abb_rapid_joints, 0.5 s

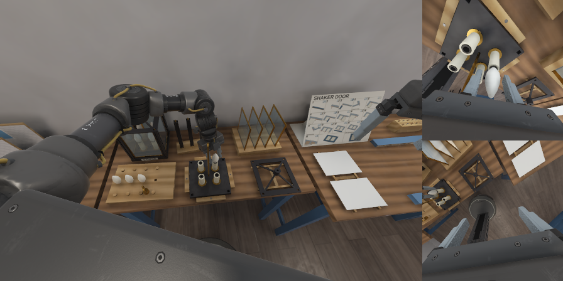R joints -33 140 52 121 -72 37 163, 428 -307 506, 0 0 -100, 0 -100 0, 110. L joints 75 17 -97 75 -70 7 16, 511 100 132, -21 -25 -94, 76 -65 0, 45. Torso joints 934. Base. Head 14 52. Camera 123 20 773, 60 15 -79, 25 -97 0
T_ROB_R: MoveAbsJ [-33.0,139.9,52.5,121.0,-72.0,36.9,162.6], vmax, fine, tool0;
T_ROB_R: g_MoveTo 110.0;
T_ROB_L: MoveAbsJ [74.8,17.4,-96.9,75.3,-69.5,7.2,16.5], vmax, fine, tool0;
T_ROB_L: g_MoveTo 45.4;
Set_torso [934.4];
Set_base [0.0,0.0,0.0];
Set_head [14.3,52.0];

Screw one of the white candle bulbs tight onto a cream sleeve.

T_ROB_R: MoveAbsJ [-33.0,140.0,52.5,121.0,-71.9,36.9,162.7], vmax, fine, tool0;
T_ROB_L: MoveAbsJ [73.3,19.8,-94.4,78.6,-68.3,4.1,24.2], vmax, fine, tool0;
T_ROB_L: g_MoveTo 26.4;
Set_base [-0.1,0.0,0.0];
